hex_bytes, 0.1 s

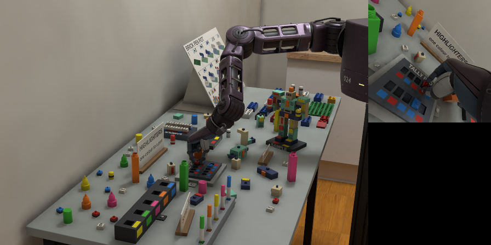R 47 706 1577, 0 100 0, -94 0 34, 4, tips 13 27 105, 13 51 106, 6 38 53, -8 36 47, -18 35 43. Base. Camera 1519, 0 35 94, 100 -1 0

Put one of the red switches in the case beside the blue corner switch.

8097FF7F5800800800DEC7FF7DE8027FE824803800800800800800800800800800800800800
